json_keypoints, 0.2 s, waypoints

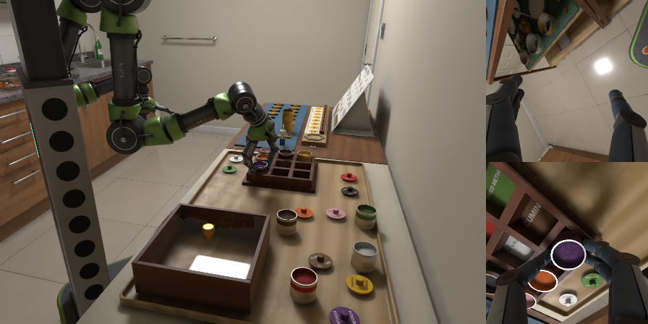R 406 -364 62, 0 0 -100, -100 5 0, 41, tips 0 -29 145, 12 30 146, -12 30 146. L 307 219 56, 57 0 -82, -82 0 -57, 126, tips 0 75 145, 12 -74 147, -12 -74 147. Base. Camera -215 -1165 510, 52 76 -40, 82 -57 1
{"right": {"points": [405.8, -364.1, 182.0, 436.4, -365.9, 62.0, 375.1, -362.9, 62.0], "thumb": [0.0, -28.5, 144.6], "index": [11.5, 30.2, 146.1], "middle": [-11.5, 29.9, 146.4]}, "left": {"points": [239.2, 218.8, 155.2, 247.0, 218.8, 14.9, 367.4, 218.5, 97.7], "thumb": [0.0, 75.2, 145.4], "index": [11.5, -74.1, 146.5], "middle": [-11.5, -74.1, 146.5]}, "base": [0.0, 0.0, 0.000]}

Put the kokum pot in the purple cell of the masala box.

{"right": {"points": [406.3, -364.4, 182.4, 441.8, -366.4, 62.4, 371.0, -363.0, 62.3], "thumb": [0.0, -34.2, 145.0], "index": [11.5, 33.4, 146.2], "middle": [-11.5, 33.1, 146.5]}, "left": {"points": [239.1, 217.7, 155.5, 247.4, 218.3, 15.2, 367.5, 217.7, 98.4]}, "base": [0.0, -0.1, 0.000]}
